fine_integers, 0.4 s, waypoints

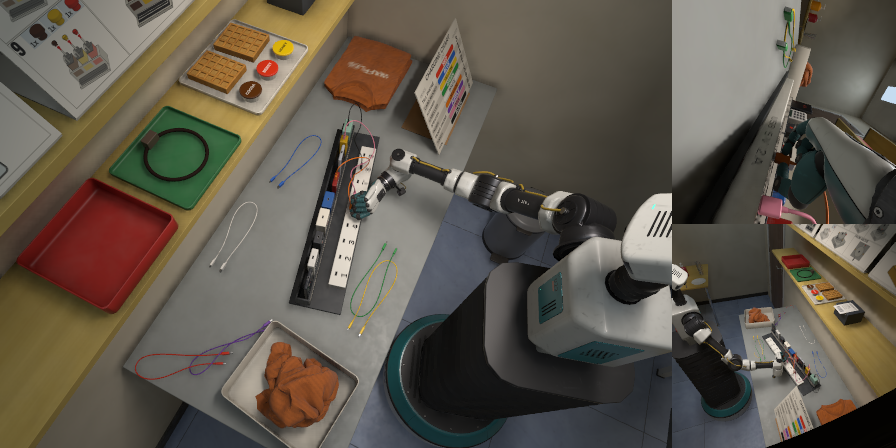R 552 -367 59, 90 18 -39, -15 98 11, 4, tips 17 33 106, 20 59 108, 7 45 63, -10 43 56, -22 42 51. Base. Camera 488 352 1352, 7 -45 -89, -98 -18 2
55186,-36668,5940,-832,19781,2043,404,1659,3303,10629,1974,5948,10847,656,4466,6279,-1042,4307,5567,-2209,4171,5092,0,0,0

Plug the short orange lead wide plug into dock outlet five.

54900,-36836,5216,71,19802,1700,0,1887,4194,10228,2078,4740,10149,655,4468,6271,-1064,4338,5552,-2167,4169,5085,4,-2,1
